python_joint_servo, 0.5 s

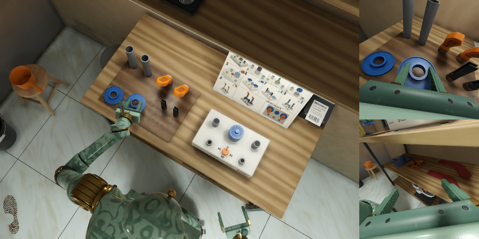R joints -25 21 4 84 132 -53 72, 287 -258 702, 68 63 -37, 70 -71 5, 110. L joints -5 39 -5 118 16 -64 -115, 483 400 890, 80 24 -55, 29 -96 0, 45. Torso joints 354. Base. Camera 144 -47 2266, 26 15 -95, 51 -86 0
right.servo_j([-0.443, 0.358, 0.062, 1.464, 2.299, -0.921, 1.250])
right.gripper.move(0.110)
left.servo_j([-0.086, 0.679, -0.087, 2.053, 0.271, -1.112, -2.002])
left.gripper.move(0.045)
torso.move(0.354)
base.move(0.000, 0.000, 0.000)

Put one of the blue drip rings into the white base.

left.servo_j([0.126, 0.567, -0.227, 2.241, 0.426, -1.493, -2.018])
left.gripper.move(0.035)
